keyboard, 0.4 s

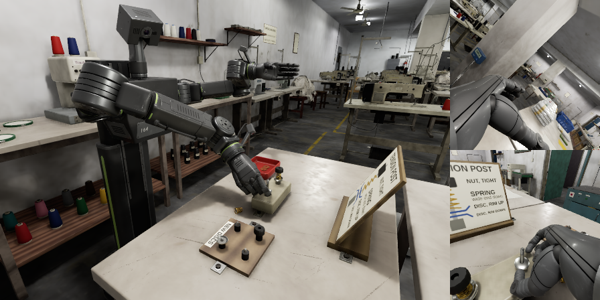R 109 303 526, 61 79 3, 9 -3 -100, 18, tips 14 17 91, 15 60 92, 5 37 57, -8 35 50, -19 34 45. L 207 10 850, 45 0 -89, -89 2 -45, 81, tips 13 10 103, 18 -89 104, 3 -90 105, -11 -90 102, -24 -88 86. Base. Camera 348, 0 34 94, 100 0 0

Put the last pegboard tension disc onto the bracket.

R> a37 r16 s27 e3 l1 thumb 0 0 -1 index -1 0 0 middle 0 0 2 ring 0 0 2 little 0 0 1
